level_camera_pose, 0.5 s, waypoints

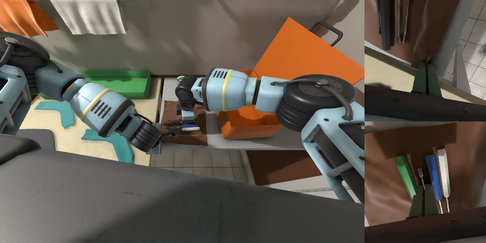R 20 503 326, 1 100 0, 9 0 -100, 2. L -106 509 227, -1 93 36, 2 36 -93, 2. Base. Head 9 57. Camera 1307, 0 84 54, 100 0 0
R505626331501600500509500400002 L474627307499593536502536407002 B500500500 E500500

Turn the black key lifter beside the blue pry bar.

R505627331501600500509500400000 L474627306499593536502536407000
